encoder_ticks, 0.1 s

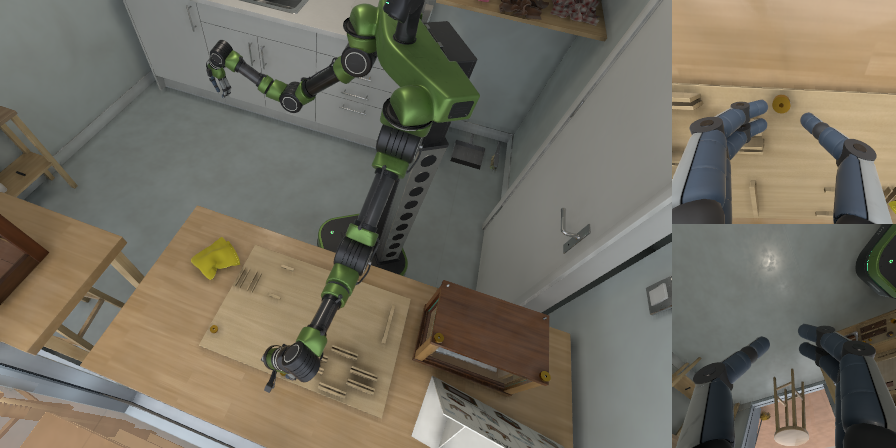R joints 32 40 78 -13 -80 -162, 626 -592 956, 0 0 -100, -61 79 0, 32, tips 0 -25 145, 12 24 147, -12 24 147. L joints 52 48 51 40 -95 98, 539 691 886, 0 0 -100, 81 -58 0, 36, tips 0 27 146, 12 -26 147, -12 -26 147. Torso joints 577. Base. Camera 498 929 2038, -18 -52 -83, -97 23 6
2415,2502,2932,1902,1143,205,32,0,-25,145,12,24,147,-12,24,147,2641,2593,2628,2507,965,3158,36,0,27,146,12,-26,147,-12,-26,147,577,0,0,2048

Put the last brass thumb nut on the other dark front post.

2415,2502,2932,1902,1143,205,32,0,-24,146,12,23,146,-12,24,147,2640,2586,2608,2503,989,3139,36,0,27,146,12,-25,146,-12,-26,147,577,0,0,2048
